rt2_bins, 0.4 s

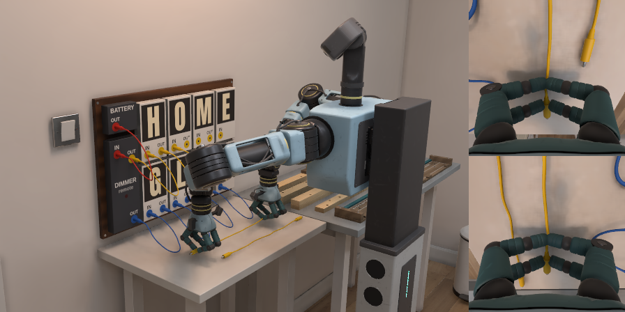R 355 -27 16, 0 0 -100, 100 0 0, 0, tips 19 -4 106, 19 6 107, -19 10 106, -19 -10 106. L 356 308 16, 0 0 -100, -100 1 0, 0, tips 19 4 107, 19 -6 107, -19 -10 106, -19 10 106. Base. Camera -668 1423 741, 61 -75 -27, -78 -63 1

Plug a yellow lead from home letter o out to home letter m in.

0 128 128 130 128 128 128 255 128 128 128 128 128 128 128 128 128 128 128 128 128 128 129 128 128 128 255 128 128 128 128 128 128 128 128 128 128 128 128 128 128 128
